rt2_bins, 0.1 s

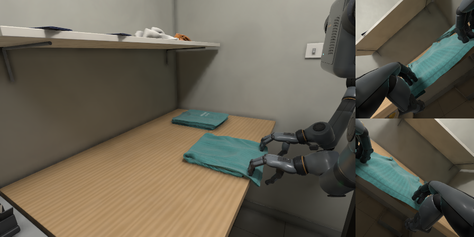R 266 -96 806, 44 -3 -90, 89 -8 44, 50, tips 17 13 123, 27 80 125, 6 80 125, -16 80 121. L 285 108 802, 50 -4 -87, -86 7 -50, 50, tips 17 -13 124, 27 -79 125, 6 -80 124, -16 -80 121. Base. Camera 255 826 1251, 45 -84 -31, -89 -46 -3

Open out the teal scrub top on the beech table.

0 129 128 128 128 128 128 147 128 128 128 128 128 128 128 128 128 128 128 128 129 128 129 128 128 128 148 128 128 128 128 128 128 128 128 128 128 128 128 128 128 128
